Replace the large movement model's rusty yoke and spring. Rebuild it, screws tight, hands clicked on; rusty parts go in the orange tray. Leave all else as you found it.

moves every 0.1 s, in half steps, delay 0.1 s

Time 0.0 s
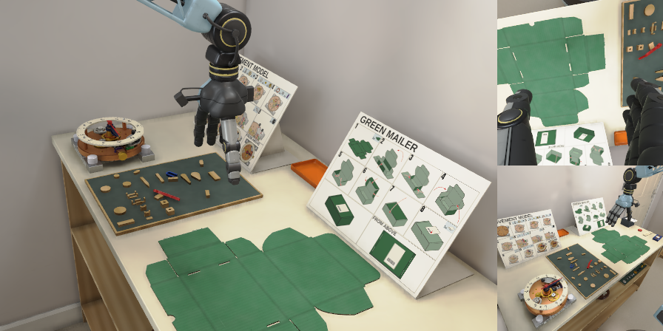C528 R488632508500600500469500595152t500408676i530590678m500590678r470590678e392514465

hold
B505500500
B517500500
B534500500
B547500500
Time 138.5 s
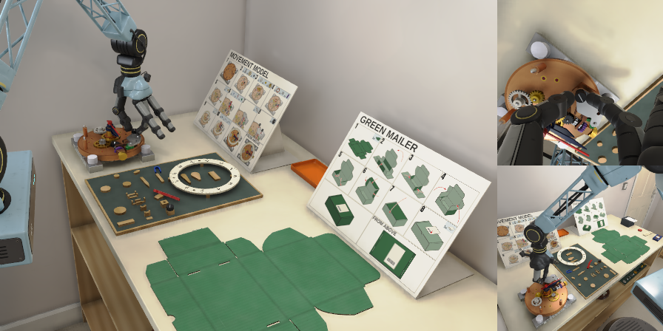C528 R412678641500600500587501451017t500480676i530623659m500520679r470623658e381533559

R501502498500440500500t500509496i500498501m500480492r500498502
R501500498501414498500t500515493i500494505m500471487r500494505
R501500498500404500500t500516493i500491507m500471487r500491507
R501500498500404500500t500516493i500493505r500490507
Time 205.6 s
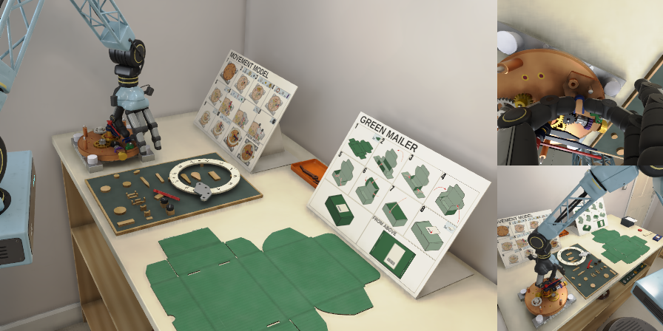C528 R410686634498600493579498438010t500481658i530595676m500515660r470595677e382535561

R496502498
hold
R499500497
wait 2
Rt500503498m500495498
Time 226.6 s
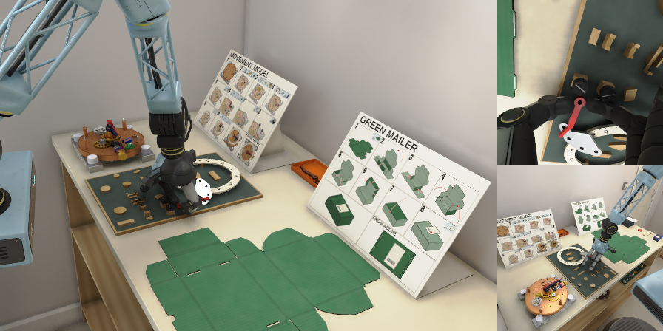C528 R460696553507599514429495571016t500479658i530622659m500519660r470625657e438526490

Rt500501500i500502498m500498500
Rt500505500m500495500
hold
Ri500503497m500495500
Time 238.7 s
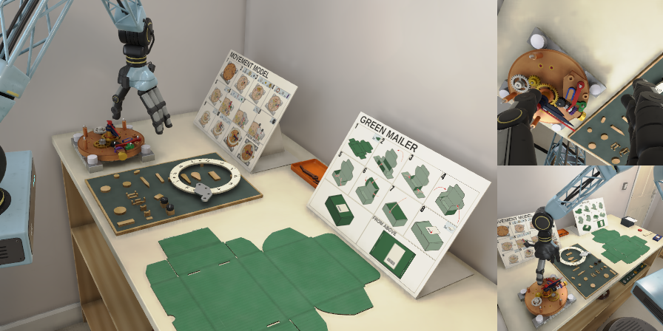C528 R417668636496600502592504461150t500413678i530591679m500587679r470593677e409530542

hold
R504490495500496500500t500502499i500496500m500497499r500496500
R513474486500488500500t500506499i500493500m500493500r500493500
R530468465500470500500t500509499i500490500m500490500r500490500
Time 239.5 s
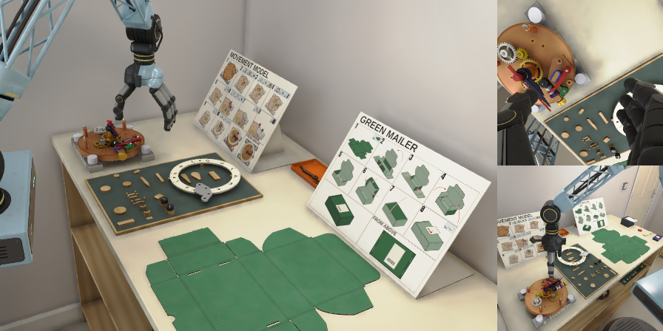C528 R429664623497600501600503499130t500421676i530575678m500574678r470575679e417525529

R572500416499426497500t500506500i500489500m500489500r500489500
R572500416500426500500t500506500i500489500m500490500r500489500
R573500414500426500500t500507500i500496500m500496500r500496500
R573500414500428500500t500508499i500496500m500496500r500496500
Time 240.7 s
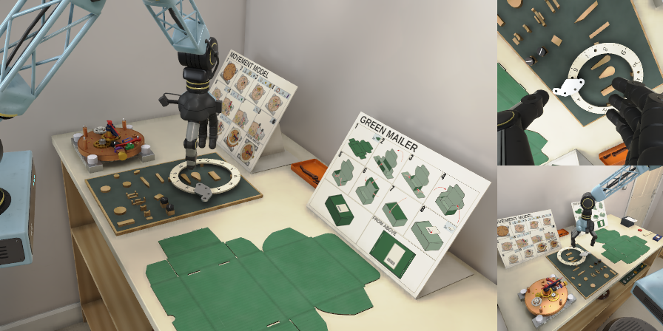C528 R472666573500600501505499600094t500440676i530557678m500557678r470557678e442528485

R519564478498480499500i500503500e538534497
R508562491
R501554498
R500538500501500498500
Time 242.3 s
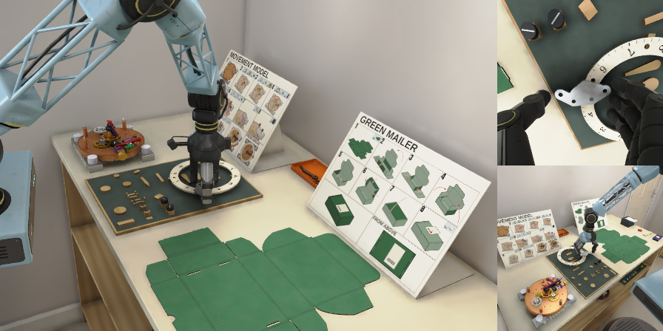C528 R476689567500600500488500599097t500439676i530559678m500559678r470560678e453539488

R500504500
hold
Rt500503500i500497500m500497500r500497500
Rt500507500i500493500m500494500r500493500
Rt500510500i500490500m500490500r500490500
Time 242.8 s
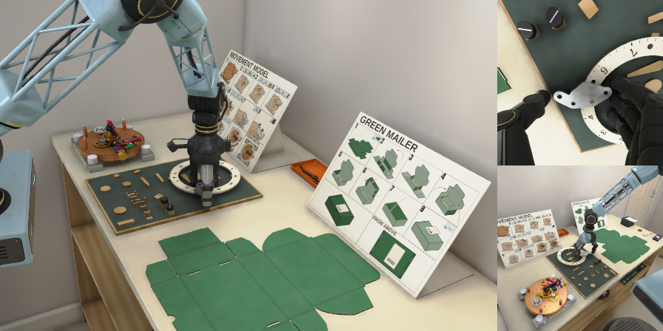C528 R476690567500600500488500599096t500440676i530558678m500558678r470559678e453539489

Rt500501500i500500499m500500499r500499500
Rt500503500i500499500m500499500r500499500
Rt500504500i500499500m500499500r500499500
Rt500507499i500496500m500496500r500497500
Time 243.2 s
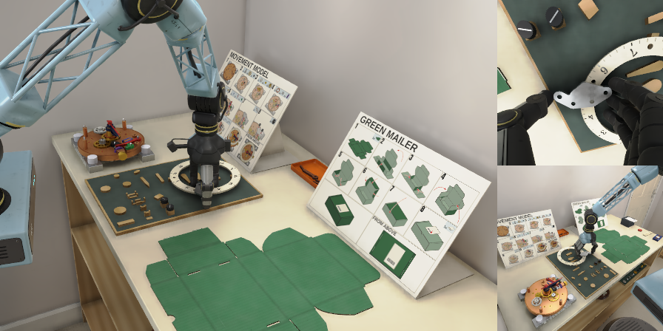C528 R476690567500600500488500599085t500445676i530553678m500554678r470553678e453539489

Rt500507499i500496500m500496500r500496500
Rt500507499i500494500m500495500r500496500
Ri500493500m500494500r500496500
Rt500506500r500496500
Ri500493500
R500496500
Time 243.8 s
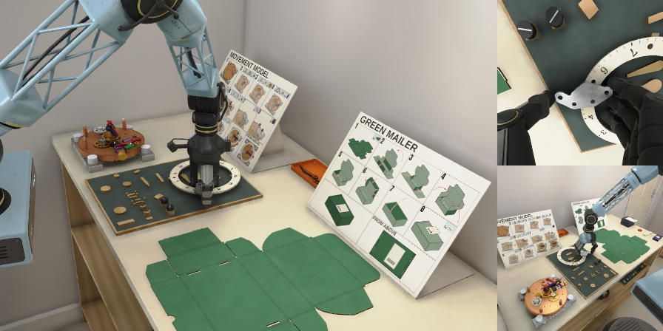C528 R476690567500600500488500599081t500448676i530552678m500552678r470547678e453539489

R500490500
R500484500
R498478499
R500476500
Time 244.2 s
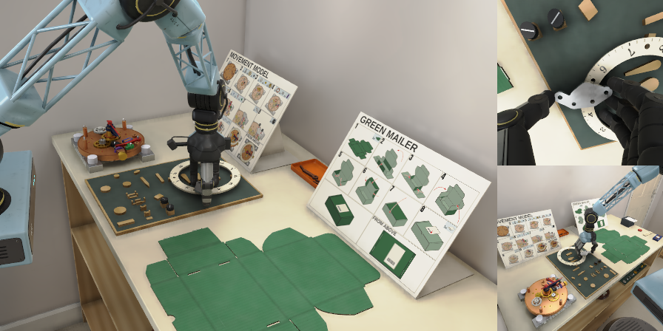C528 R476688567500600500488500599081t500447676i530552678m500552678r470547678e452538488

R500476500
R500484500
hold
hold
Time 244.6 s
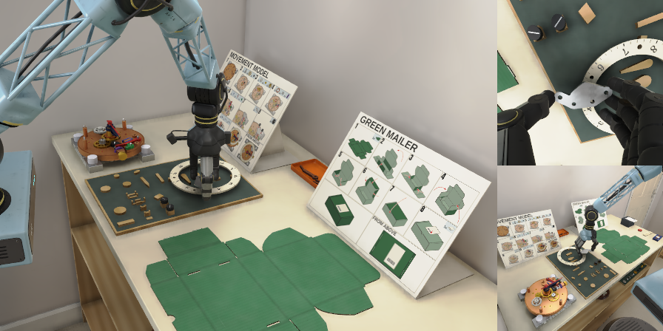C528 R476684567500600500488500599081t500447676i530552678m500552678r470547678e450536487

hold
R499474502
R492448509e479478482
R471442531502504501500
R448458554502506501500
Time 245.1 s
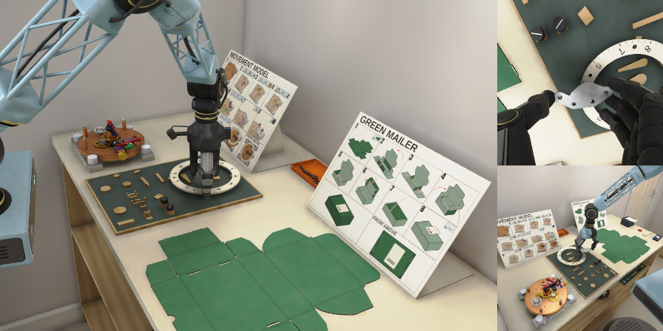C528 R475678568500600500488500599081t500447676i530552678m500552678r470547678e447533485

R430478574500508500500
R420490583500510500500
R417500586500510500500
R421500585500510500500e487504569
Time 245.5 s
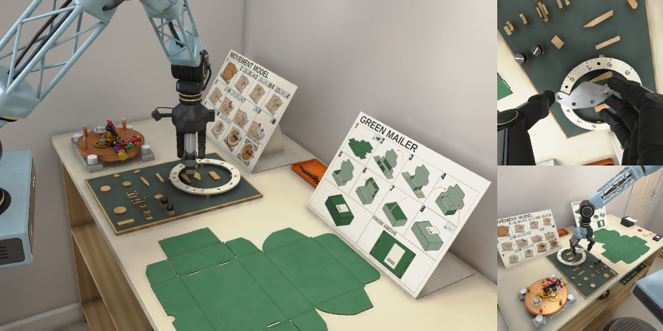C528 R461674583500600501495499600081t500447676i530552678m500552678r470547678e442530498

R419498585502508501500
R419498585502510501500
R419500585502510501500
R418500587502510501500
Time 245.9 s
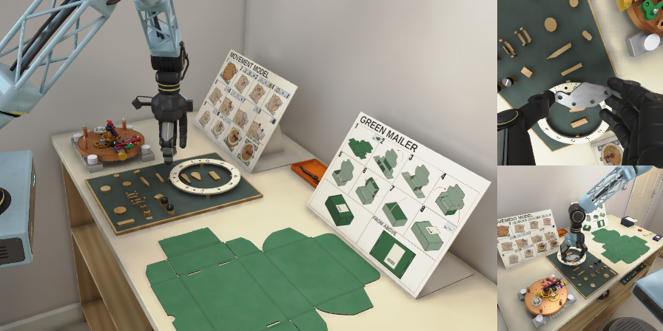C528 R444674600500600501502499600081t500447676i530552678m500552678r470547678e438532512

R419500585502510501500
R419498585502508501500e476516570
R419498585502508501500e476518570
R423500582502508501500e473520567
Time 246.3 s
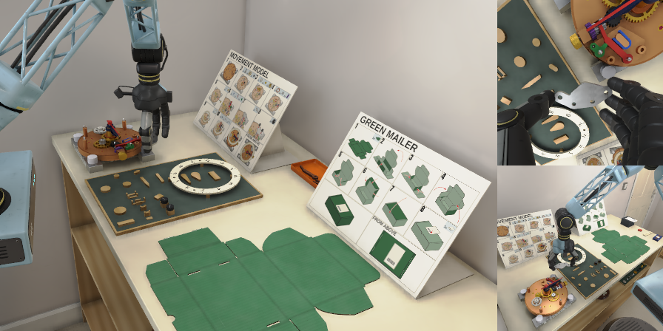C528 R428674618500600501508499600081t500447676i530552678m500552678r470547678e433535527

R435500568503508499500e474516559
R452500551501506498500
R475498526
R490498509502502501500
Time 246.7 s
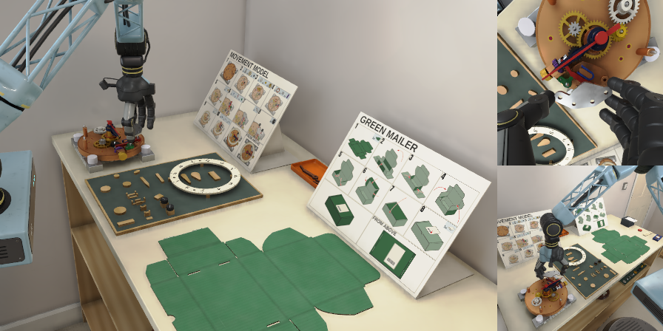C528 R416674630501600502513498599081t500447676i530552678m500552678r470547678e428537536

hold
hold
R500500500
R500506500
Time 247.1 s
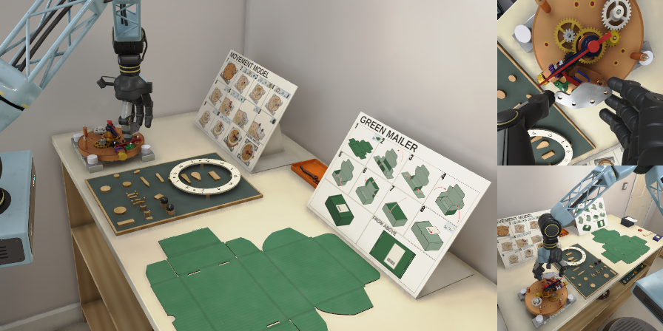C528 R415674631500600502514498599081t500447676i530552678m500552678r470547678e428537536

R501516498
R501524498
R501526498
R501522498
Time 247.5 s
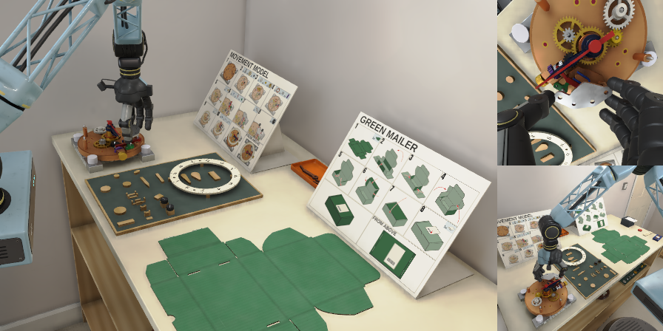C528 R415677631500600502514498599081t500447676i530552678m500552678r470547678e429539538

R502516496
R503512499
R500508500
R500506500
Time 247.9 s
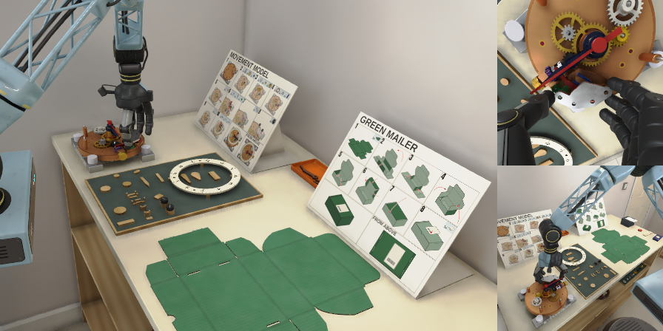C528 R415680630500600502514498599081t500447676i530552678m500552678r470547678e429540539

hold
hold
hold
R500500500500496500500
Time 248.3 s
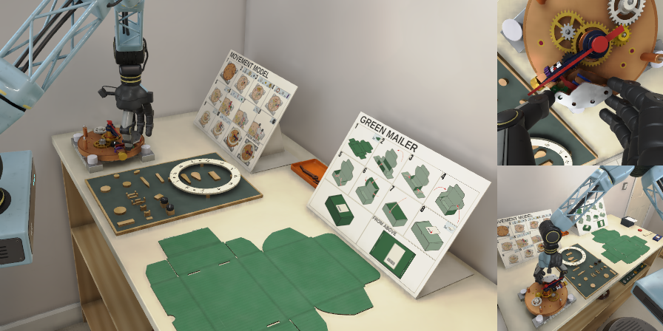C528 R415681630500600502514498599081t500447676i530552678m500552678r470547678e429540539

R502502501500494500500
R504502500500492500500
R504502500501490498500
R504502500501490498500
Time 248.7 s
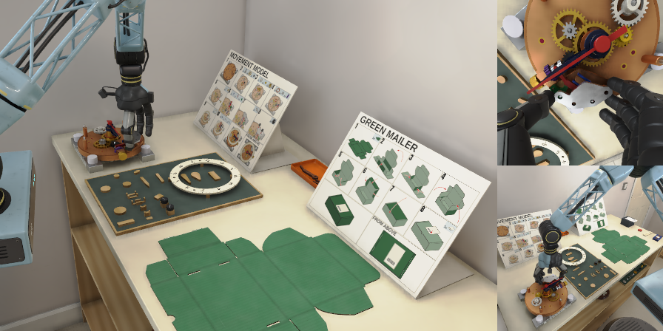C528 R416681631500600502508498600081t500447676i530552678m500552678r470547678e430541539

R504504500500492500500
R504504500500494500500
hold
R498502499
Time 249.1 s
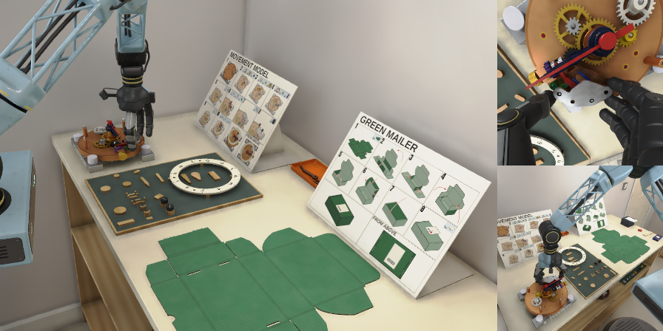C528 R417682631501600502504497600079t500449676i530552678m500551678r470547678e431542539

hold
hold
Rt500504500i500495500m500497500
Rt500501500i500498500m500499500
Rt500499500i500501500m500501500
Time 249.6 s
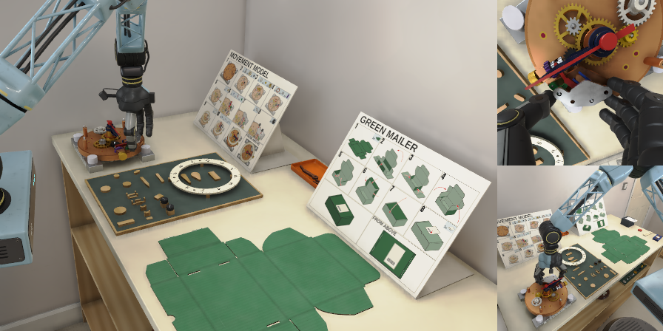C528 R417682631501600503504497600079t500449676i530552678m500551678r470547678e431541539

Rr500501500
Rt500499500i500501500m500501500r500502500
Rt500499500i500501500m500501500
Rt500496500i500503500m500504500r500504500
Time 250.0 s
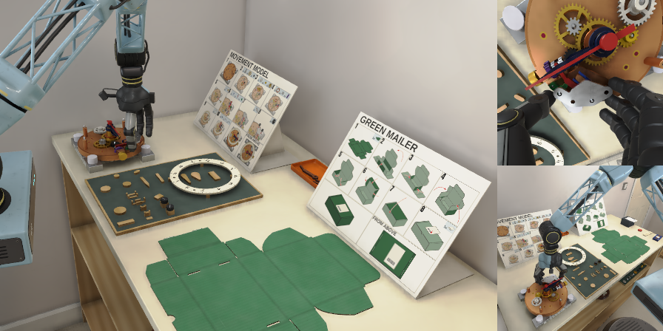C528 R416682631501600503504497600081t500447676i530554678m500552678r470547678e431541539

Rt500492500i500507500m500508500r500509500
Rt500490500i500510500m500511500r500511500
Rt500493500i500506500m500508500
Ri500501500m500502500
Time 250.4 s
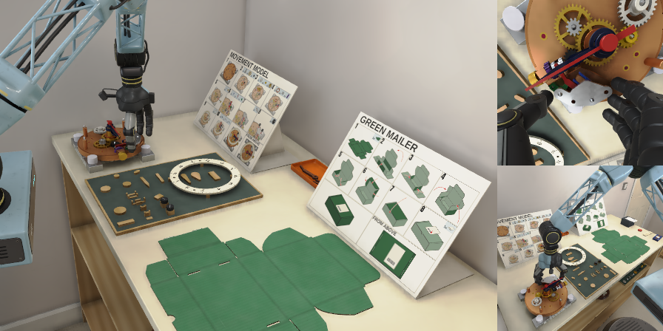C528 R416682631501600503504497600097t500440676i530561678m500560678r470556678e431542539

Rt500499500i500498500m500498500
R500496500i500497500
R500486500
R501474498
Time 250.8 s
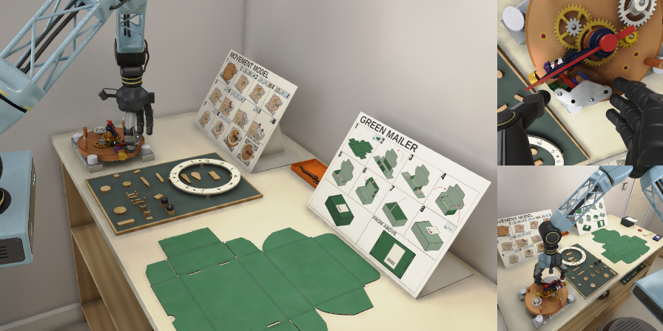C528 R416681631501600503504497600098t500438676i530560678m500560678r470559678e431541539

R501462498
R501460498e500488480
R500472500e503494488
R500488500e502498495
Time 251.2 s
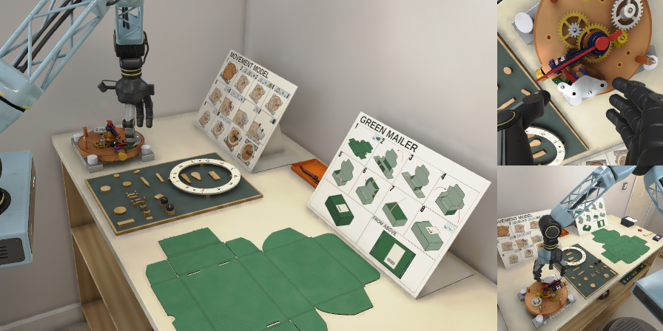C528 R416674631501600503504497600098t500438676i530560678m500560678r470559678e430538535

hold
hold
hold
Rt500498500i500504500m500501500r500504500
Rt500490502i500520499m500509502r500515500
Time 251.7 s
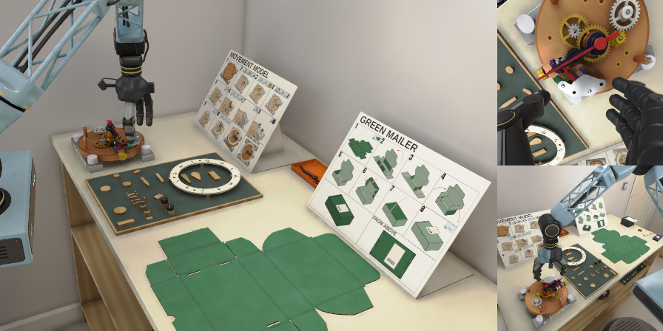C528 R416674631501600502504497600098t500438676i530560678m500560678r470560678e430538535

Rt500481502i500538495m500520502r500541494
Rt500473500i500553484m500526500r500556483
Rt500481499i500545481m500522498r500549480
Rt500489499i500528484m500512498
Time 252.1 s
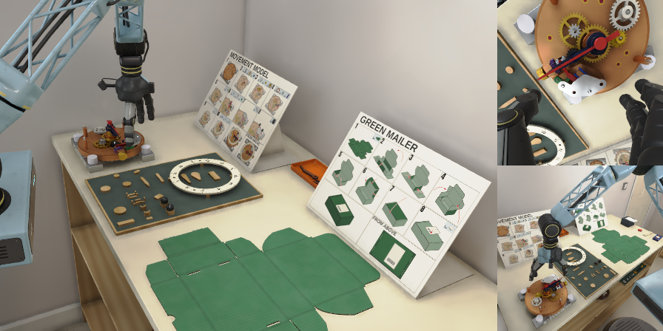C528 R416674631501600503504497600148t500414678i530612667m500585679r470613666e430538535

Rt500492498i500513490r500511491
Rt500495499r500504496
Rt500496499i500503497
R501496498t500503500m500497500
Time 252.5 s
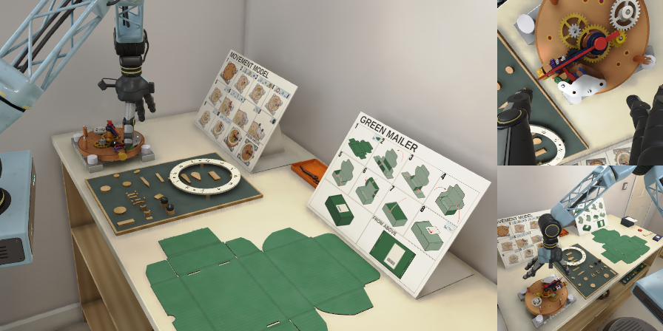C528 R416674631501600503504497600152t500407676i530622660m500590678r470624657e430538535

R501490498t500508500i500503497m500493500
R503488493500504500500t500511500m500490500
R506492485500508500500t500510499m500489500
R510496476500512500500t500509499m500489500
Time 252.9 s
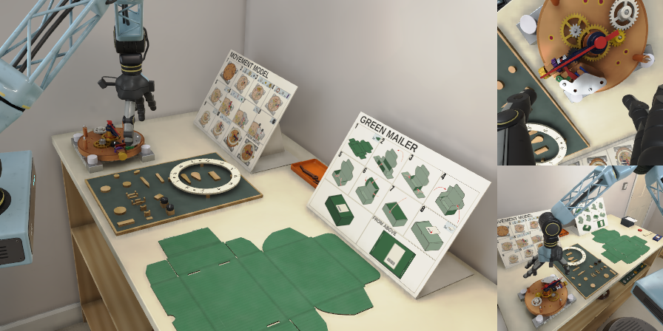C528 R417672629501600502507497600138t500418677i530621660m500580678r470624657e429537534

R514498469500516500500t500507499m500489499
R514498463500518500500t500507500m500489500
R516500459500520500500t500506500m500489500
R518500458500520500500t500507500m500489500
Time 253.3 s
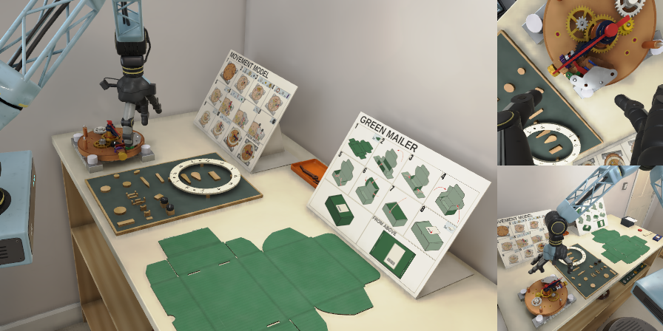C528 R420672622501600503519497598117t500426676i530621660m500566678r470624657e428533529

R518498458500522500500t500507500m500489500
R516498459500522500500t500508500m500489500
R518500458500520500500t500508500m500489500
R518500458500520500500t500509500m500488500
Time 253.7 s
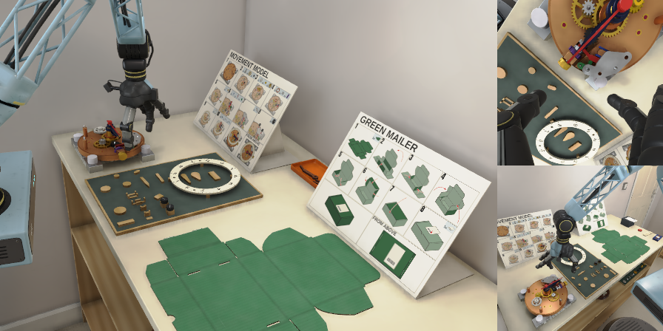C528 R423672614502600503533497594096t500434676i530621660m500553678r470624657e426528524

R518500460500520500500t500509500m500488500
R516498459500522500500t500509500m500488500e496486474
R518500460500522500500t500509500m500488500e497486472
R518500458500520500500t500509500m500488500
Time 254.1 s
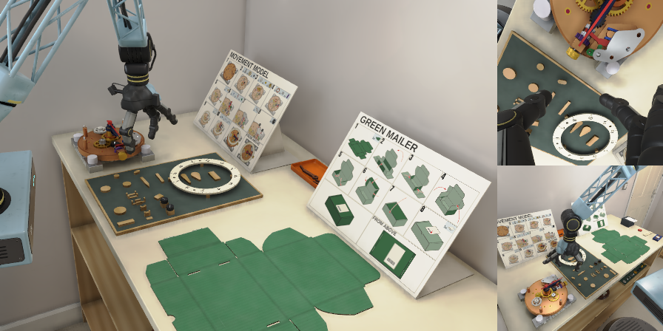C528 R427672606502600503547496588073t500443676i530621660m500539678r470624657e424525519

R518500458500520500500t500509500m500488500
R517500457500520500500t500510500m500488500
R518498458500520500500t500511500m500495500
R517500457500522500500t500512500m500495500
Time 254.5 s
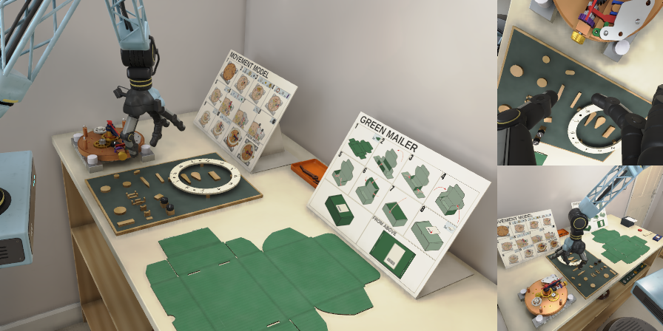C528 R431672597503600503559496581049t500454676i530621660m500526678r470624657e422521514

R518500460500522500500t500512500m500497500
R516500459500520500500t500513500
R518498460500520500500t500513500m500498500
R518498458500520500500t500502499m500497499
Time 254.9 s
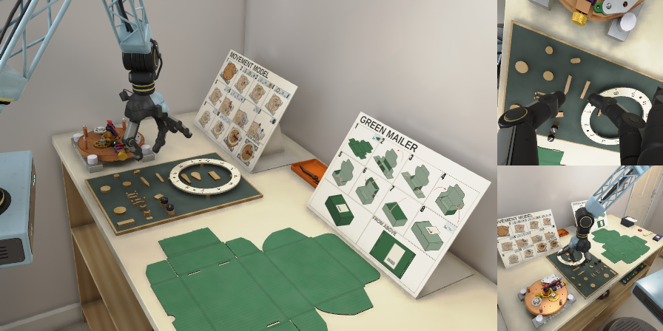C528 R434672589503600503570496571033t500467676i530621660m500524678r470624657e419518510

R518500458498522499500t500503498i500502498m500493498r500497503
R516500459498522499500t500503499i500504497m500499500r500501500
R516500459500520500500t500502500m500500501
R518500460500520500500t500504499i500502498m500497499r500498502
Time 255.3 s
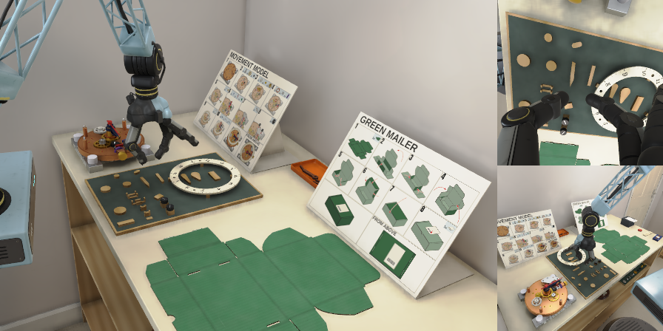C528 R438672581504600502580496560026t500471675i530623659m500521678r470625657e416516506

R518500458500520500500t500500501i500502498m500502500r500499500
R518500460500522500500t500503500r500500499
R518498460500522500500t500500501i500501499m500501500r500501499
R517500457500520500500t500503499i500496504m500495498r500497503e493492482
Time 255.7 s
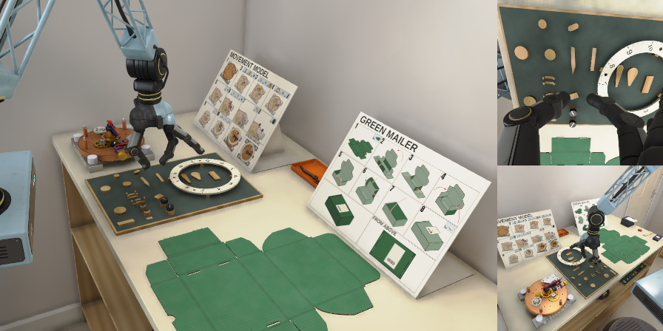C528 R442672573504600502588496547026t500473676i530624657m500521677r470624657e414514502

R516500459498520499500t500502500i500501500m500502500r500501500e493492482
R518500458499520497500i500499500m500499500r500500501
R518500460501522498500t500504499i500499501m500496499r500497503
R516500459500520500500t500505499i500493506m500492498r500493506
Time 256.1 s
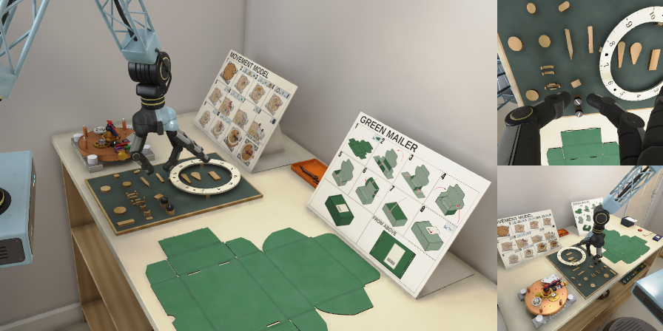C528 R445672564505600502594495534022t500475675i530621660m500520677r470623658e412512499

R515502461500520500500t500500501i500505496m500503501r500502498
R516508463498518499500t500499501i500505496
R514516469498516499500r500505495
R510520476500512500500m500504501
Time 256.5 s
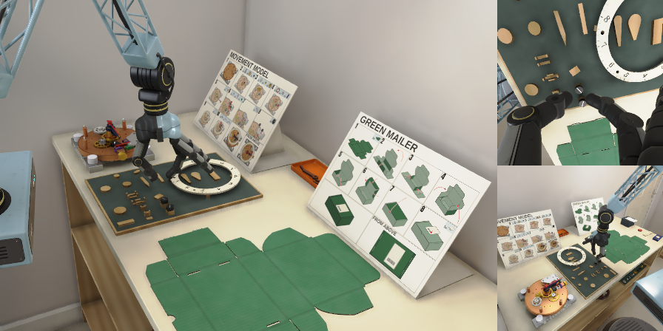C528 R448674557505600500598495522022t500476676i530624658m500521678r470624657e411511497

R507524484500508500500i500501499
R502524490500504500500
R502524496500502500500
R501524498
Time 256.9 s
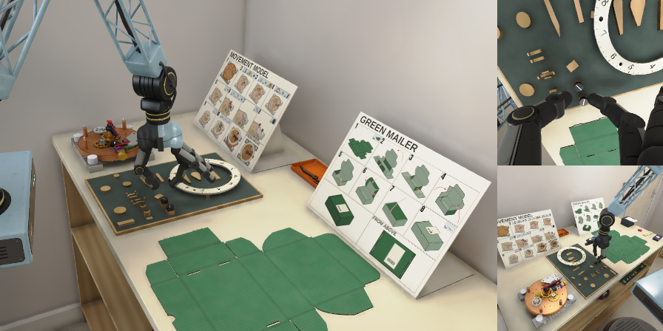C528 R449679555505600501598495518024t500475676i530623658m500523678r470624657e414513499

R501522498
R500518500
R500514500
R499510497
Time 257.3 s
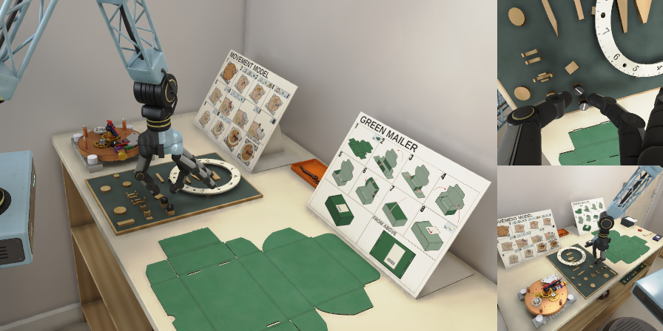C528 R449683555505600501598495517024t500475676i530623658m500523678r470624657e417515501

hold
hold
hold
R499510502
R499522502
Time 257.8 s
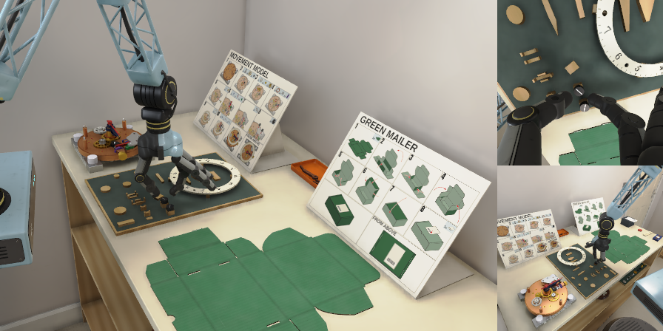C528 R449684554505600501598495517024t500475676i530623658m500523678r470624657e418515502

R498528504
R499524502
R498518499
R500512500e509508508
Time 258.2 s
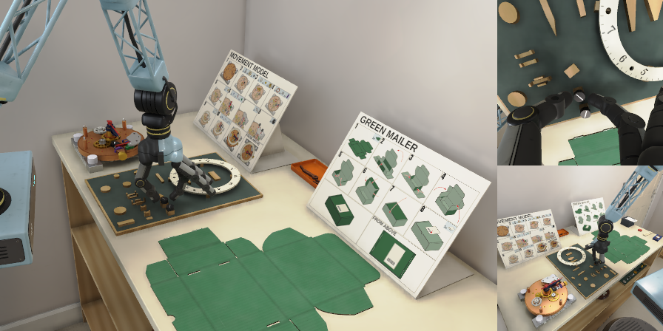C528 R449689555505600500598495517024t500475676i530623658m500523678r470624657e420518506

R500506500e507504503
Re504502502
hold
Rt500502500m500499500
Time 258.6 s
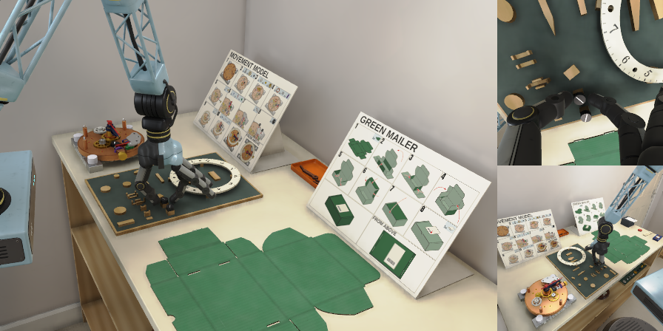C528 R449690555505600501598495517024t500475676i530623658m500523678r470624657e421518506

Rt500505500m500495500
hold
Rt500505500m500495500
Rt500501500m500499500
Rt500504498i500500499m500493497r500498502
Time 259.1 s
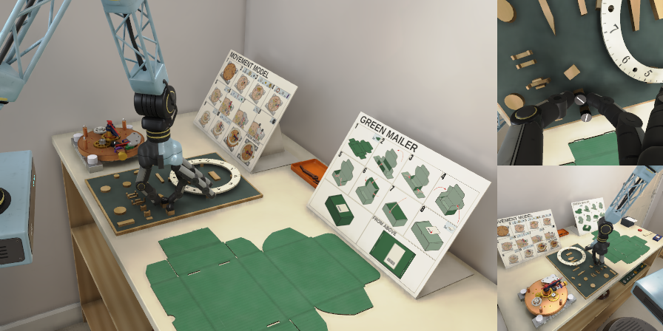C528 R449690555505600501598495517017t500479676i530623658m500520678r470624657e421518506

Rt500508497i500497503m500487495r500495504
Rt500511496i500493506m500482493r500493506
Rt500511496i500492506m500484494r500492506
Rt500511496i500491507m500484494r500492506
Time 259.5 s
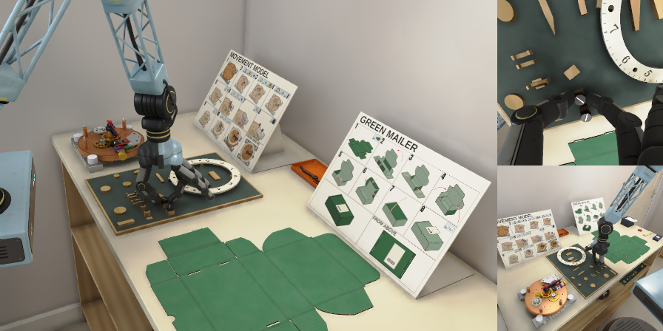C528 R449690555505600501598495517014t500480676i530617664m500518677r470618662e421518506

Ri500493505r500492506
Rt500511496i500493505r500492505
Ri500496503r500492505
Ri500496502r500492505
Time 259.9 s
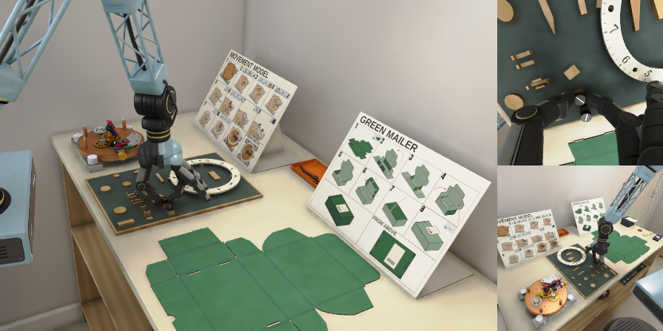C528 R449690555505600501598495517014t500480676i530609670m500518677r470609668e421518506

Ri500499500r500492505
Rr500492504
Rr500492504
Rr500493504
